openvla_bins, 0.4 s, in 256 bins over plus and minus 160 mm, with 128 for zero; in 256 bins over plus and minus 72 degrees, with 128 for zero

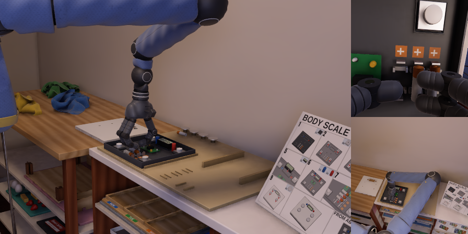R -142 108 1694, -9 97 21, -78 7 -62, 15, tips 0 -20 159, 15 17 160, -15 18 160. Base. Camera 588, 2 -97 -26

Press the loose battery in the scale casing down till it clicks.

128 144 133 129 128 127 25 128 128 128 128 128 128 128 128 128 128 128 128
